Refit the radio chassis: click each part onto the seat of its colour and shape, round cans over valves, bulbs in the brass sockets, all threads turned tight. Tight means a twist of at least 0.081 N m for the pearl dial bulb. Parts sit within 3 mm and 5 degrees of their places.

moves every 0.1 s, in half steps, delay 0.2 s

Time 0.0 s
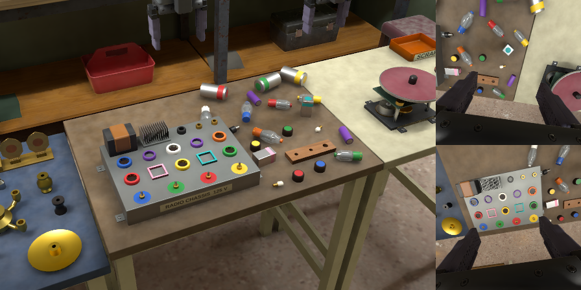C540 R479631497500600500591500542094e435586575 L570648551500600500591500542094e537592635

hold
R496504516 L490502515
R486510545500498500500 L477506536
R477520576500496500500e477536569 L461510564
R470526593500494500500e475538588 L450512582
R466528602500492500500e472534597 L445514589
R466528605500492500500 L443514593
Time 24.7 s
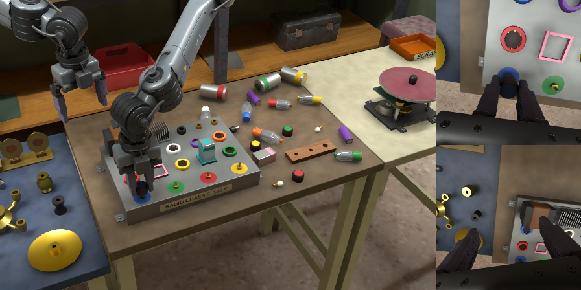C540 R421673488500600500574500568094e338595515 L458702450500600500591500542029e497608521

L499522498
L500516500
hold
hold
hold
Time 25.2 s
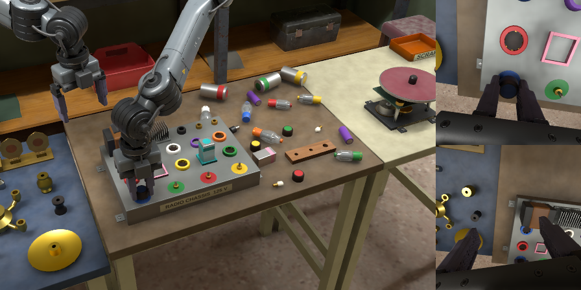C540 R421674488500600500574500568094e338595515 L458705450500600500591500542029e496607519

Le507496487
Le512492480
L500510500
L500520500e498490480
L500528500e496490477
L500530500e496492480
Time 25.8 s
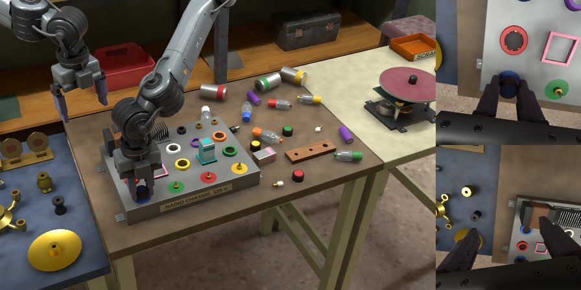C540 R421674488500600500574500568094e338595515 L458705450500600501591500542029e498605516

L500528500
L502520499
L502512499
L502504499
L502498499
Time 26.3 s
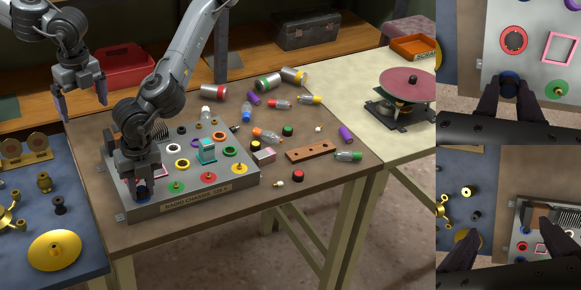C540 R421674488500600500574500568094e338595515 L458705450500600501591500542029e499605515

hold
hold
hold
L502498499500500500518
hold
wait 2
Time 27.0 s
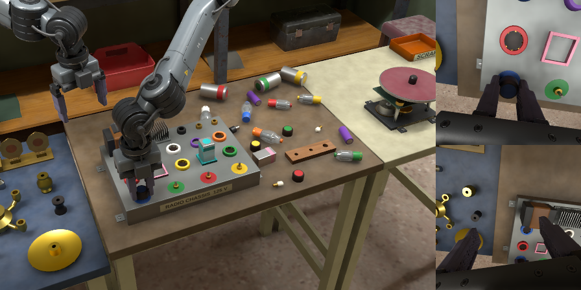C540 R421673488500600500574500568094e338595515 L458705450500600500591500542035e499606515

L498498501
L498476501
L504452503
L535446513
L573454524
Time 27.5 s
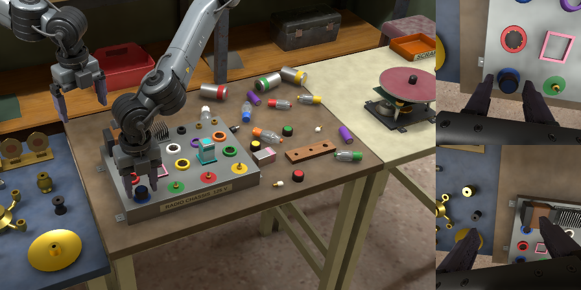C540 R421673488500600500574500568094e338595515 L458699450500600500591500542047e500607518

L601474533
L609492535
L612504536
L612510536
L610514537
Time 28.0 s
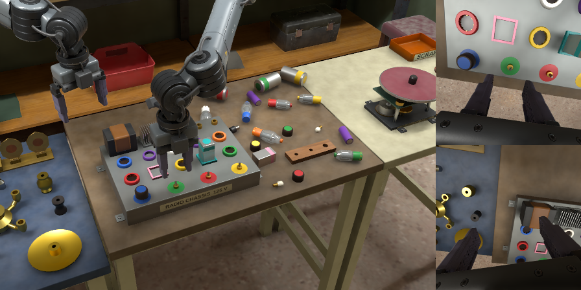C540 R421673488500600500574500568094e338595516 L484692459500600500591500542047e513611535

L610516537
L609520535
L608520534e559484529
L607522536
L607524536
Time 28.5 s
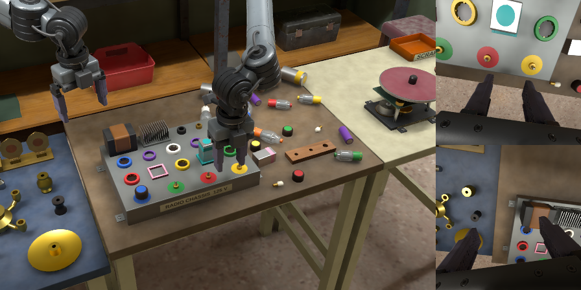C540 R421673488500600500574500568094e338595515 L514697469500600500591500542047e528609545

L605528536
L605528533
L597528531
L584526527
L563526522
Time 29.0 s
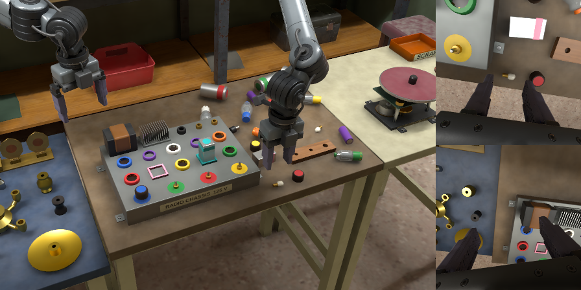C540 R421673488500600500574500568094e338595515 L544704478500600500591500542047e540604550

L544524514
L522514506
L505504502
hold
hold
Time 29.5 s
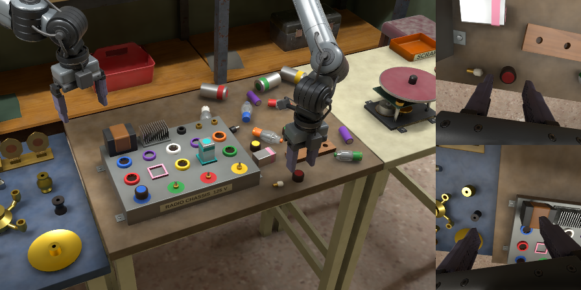C540 R421673488500600500574500568094e338595515 L554709482500600500591500542047e543602549

L500514500
L500528500
L497534499
L500534500
L500530500
L500522500
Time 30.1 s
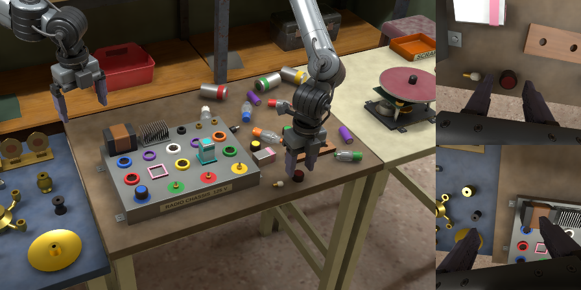C540 R421673488500600500574500568094e338595515 L554715482500600501591500542047e541603544

L500510500
L500502500
hold
L500500500499500498460
L500500500499500498460
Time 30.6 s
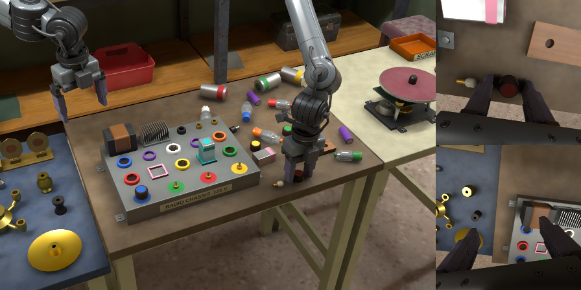C540 R421673488500600500574500568094e338595515 L554719482500600500591500542047e540603542

L500500500500500500460
hold
L499500498500500500460
hold
hold
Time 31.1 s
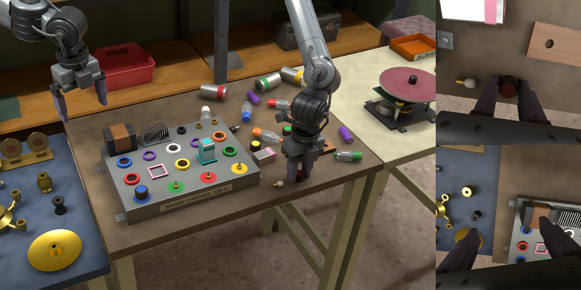C540 R421673488500600500574500568094e338595515 L554719482500600500591500542030e540603543

hold
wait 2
L495478498
L482454496
L456444490e505500534
L427446484
